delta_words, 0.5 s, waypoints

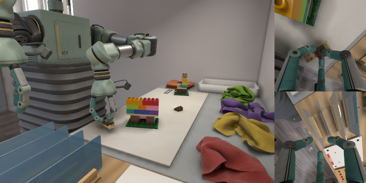R -292 127 385, 0 100 0, 13 0 -99, 47, tips 0 -32 147, 28 16 147, -27 16 146. L -114 259 622, 8 99 -9, 65 -12 -75, 23, tips 0 14 142, 22 -8 145, -20 -7 145. Base. Camera 317, 0 24 97, 100 0 0

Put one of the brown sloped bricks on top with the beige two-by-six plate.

R right 0 open 1t500500500i500500500m500500500 L right 84 up 103 away 27 ccw 22 close 15t500497500i484504493m515503493 B500500500
